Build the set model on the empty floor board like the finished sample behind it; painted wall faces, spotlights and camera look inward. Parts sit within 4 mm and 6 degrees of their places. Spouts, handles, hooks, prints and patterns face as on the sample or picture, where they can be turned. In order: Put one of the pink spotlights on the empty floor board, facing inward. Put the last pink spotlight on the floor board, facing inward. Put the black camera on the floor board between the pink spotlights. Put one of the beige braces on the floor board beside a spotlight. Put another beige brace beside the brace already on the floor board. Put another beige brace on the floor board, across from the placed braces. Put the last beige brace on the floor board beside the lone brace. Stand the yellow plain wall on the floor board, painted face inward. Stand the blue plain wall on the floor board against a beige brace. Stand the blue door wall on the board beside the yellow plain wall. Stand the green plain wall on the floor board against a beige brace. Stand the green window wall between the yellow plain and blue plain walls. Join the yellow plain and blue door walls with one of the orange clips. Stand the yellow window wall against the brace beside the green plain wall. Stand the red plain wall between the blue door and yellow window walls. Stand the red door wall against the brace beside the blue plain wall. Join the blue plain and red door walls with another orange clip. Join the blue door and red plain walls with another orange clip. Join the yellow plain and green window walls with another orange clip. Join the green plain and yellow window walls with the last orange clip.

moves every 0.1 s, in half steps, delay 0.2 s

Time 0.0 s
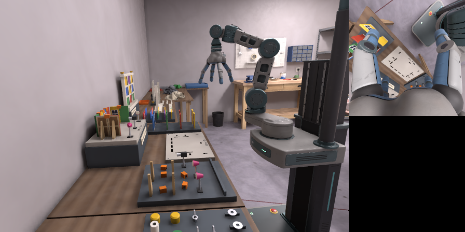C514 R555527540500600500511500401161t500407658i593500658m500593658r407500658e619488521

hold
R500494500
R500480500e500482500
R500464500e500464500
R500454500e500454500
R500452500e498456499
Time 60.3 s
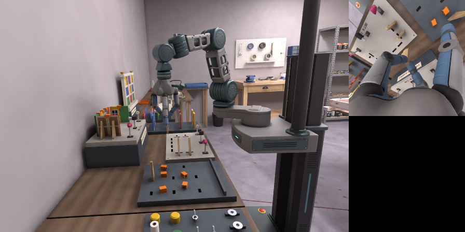C514 R485557466500600508400500497001t500489656i604500653m500509656r403500656e544475501

R516518606t500524484i495500502
R516520606500498500500
R517524605
R518528603
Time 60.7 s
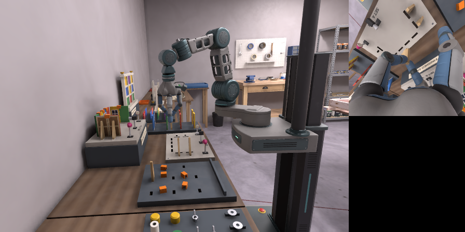C514 R488560486500600508400500497001t500489656i600500655m500509656r403500656e550474510

R516534602
R517540598
R516552585
R512560568
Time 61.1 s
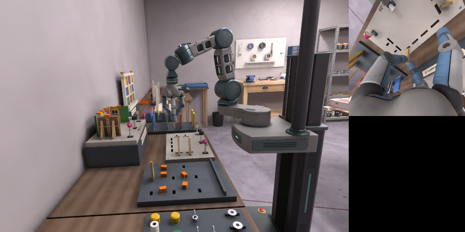C514 R492568510500600508400500496001t500489656i598500655m500509656r403500656e557473520

R507556540
R502542516
R501522503
hold
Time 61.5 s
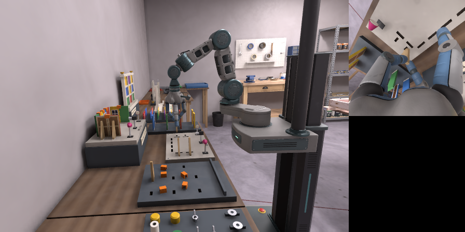C514 R494578522500600508400500496001t500489656i598500655m500509656r403500656e555474523

R501500498
hold
hold
R500502500502500501500
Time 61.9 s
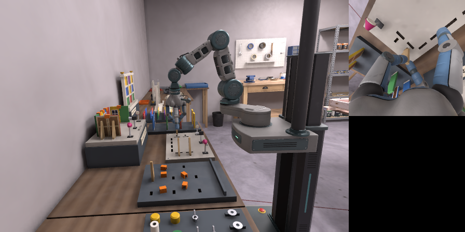C514 R494581523500600508400500496001t500489656i598500655m500509656r403500656e553475523

R499504497502500504500
R499506497502500504500
R501510498
R500512500
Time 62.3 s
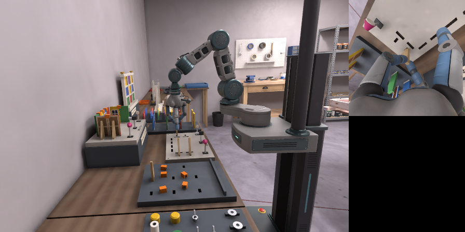C514 R494582522498600509400498496001t500489656i598500655m500509656r403500656e554475522

R498512499
R500510500
R500510500
R502512501
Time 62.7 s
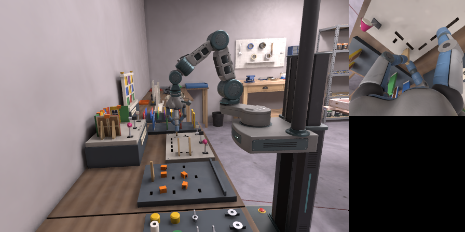C514 R494584522498600510400498496001t500489656i598500655m500509656r403500656e552475522

R500514500
R500514500
R502516501
R502516501
